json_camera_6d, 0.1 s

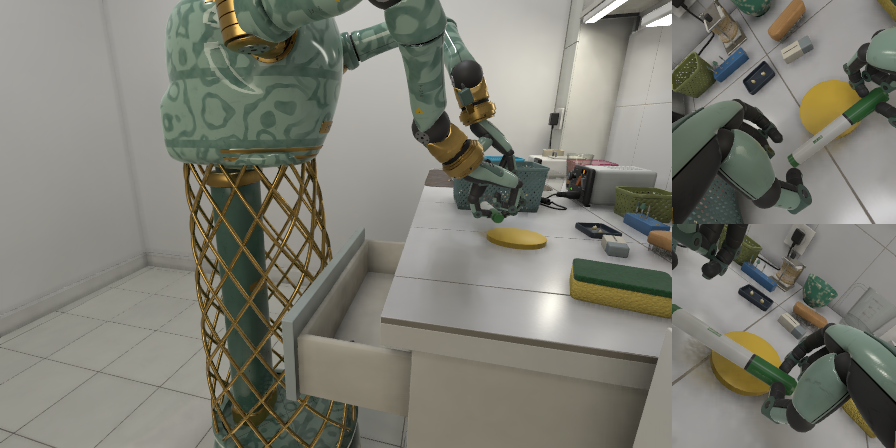R 272 -9 588, 20 86 46, 96 -8 -27, 6, tips 15 26 89, 15 51 93, 5 37 53. L 284 -82 673, -30 93 21, -94 -32 8, 21, tips 13 -16 90, 14 -63 91, 6 -36 62. Camera 957, -1 -96 -28
{"right": {"position": [0.272, -0.009, 0.588], "rotation": [0.196, -0.499, 0.844, 0.961, -0.076, -0.268], "gripper": 0.006, "thumb": [0.015, 0.026, 0.089], "index": [0.015, 0.051, 0.093], "middle": [0.005, 0.037, 0.053]}, "left": {"position": [0.284, -0.082, 0.673], "rotation": [-0.140, 0.170, -0.975, -0.945, -0.319, 0.080], "gripper": 0.021, "thumb": [0.013, -0.016, 0.090], "index": [0.014, -0.063, 0.091], "middle": [0.006, -0.036, 0.062]}}

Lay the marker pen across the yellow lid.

{"right": {"position": [0.294, 0.001, 0.575], "rotation": [0.235, -0.496, 0.836, 0.964, 0.010, -0.265], "gripper": 0.000, "thumb": [0.016, 0.041, 0.083], "index": [0.019, 0.032, 0.079], "middle": [0.005, 0.037, 0.053]}, "left": {"position": [0.285, -0.081, 0.672], "rotation": [-0.140, 0.167, -0.976, -0.944, -0.320, 0.081], "gripper": 0.021, "thumb": [0.013, -0.016, 0.091], "index": [0.014, -0.063, 0.091], "middle": [0.006, -0.037, 0.062]}}
